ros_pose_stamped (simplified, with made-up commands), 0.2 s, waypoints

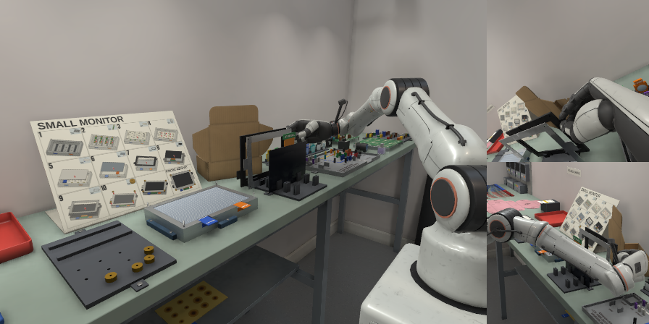R 685 -312 144, 14 95 -27, 99 -14 5, 0, tips 21 57 175, 32 75 177, 8 75 177, -14 57 88, -30 57 79. Base. Camera 34 639 339, 66 -70 -25, -73 -68 -2
pose: {position: {x: 0.6848, y: -0.3117, z: 0.1440}, orientation: {x: -0.590, y: -0.534, z: -0.468, w: 0.384}}
gripper: {position: 0.0000}
thumb: {thumb_x: 0.0207, thumb_y: 0.0570, thumb_z: 0.1752}
index: {index_x: 0.0323, index_y: 0.0751, index_z: 0.1774}
middle: {middle_x: 0.0076, middle_y: 0.0749, middle_z: 0.1774}
ring: {ring_x: -0.0142, ring_y: 0.0571, ring_z: 0.0883}
little: {little_x: -0.0300, little_y: 0.0568, little_z: 0.0791}
base: {forward: 0.0000, left: 0.0000, turn_left: 0.000}

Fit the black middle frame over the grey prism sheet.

pose: {position: {x: 0.6849, y: -0.3117, z: 0.1441}, orientation: {x: -0.591, y: -0.533, z: -0.468, w: 0.384}}
thumb: {thumb_x: 0.0254, thumb_y: 0.0866, thumb_z: 0.1619}
index: {index_x: 0.0296, index_y: 0.0607, index_z: 0.1714}
middle: {middle_x: 0.0070, middle_y: 0.0597, middle_z: 0.1695}
ring: {ring_x: -0.0142, ring_y: 0.0580, ring_z: 0.0843}
little: {little_x: -0.0300, little_y: 0.0578, little_z: 0.0761}
base: {forward: 0.0000, left: 0.0001, turn_left: 0.000}
